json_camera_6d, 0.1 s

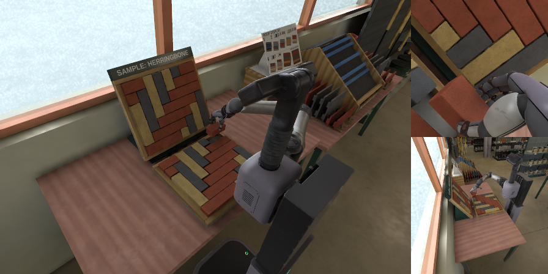R 54 -56 1278, -5 75 66, -68 -51 53, 43, tips 13 11 105, 18 67 105, 4 67 105, -10 67 102. Base. Camera 1720, 6 -75 -66
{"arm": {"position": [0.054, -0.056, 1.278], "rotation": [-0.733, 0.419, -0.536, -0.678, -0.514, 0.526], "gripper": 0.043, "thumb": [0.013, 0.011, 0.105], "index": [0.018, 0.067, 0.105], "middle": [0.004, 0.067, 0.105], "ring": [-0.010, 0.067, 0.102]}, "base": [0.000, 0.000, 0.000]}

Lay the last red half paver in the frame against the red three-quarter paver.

{"arm": {"position": [0.054, -0.057, 1.278], "rotation": [-0.733, 0.418, -0.536, -0.679, -0.497, 0.541], "gripper": 0.028, "thumb": [0.014, 0.042, 0.096], "index": [0.017, 0.049, 0.102], "middle": [0.003, 0.057, 0.102], "ring": [-0.010, 0.062, 0.101]}, "base": [0.000, 0.000, 0.000]}
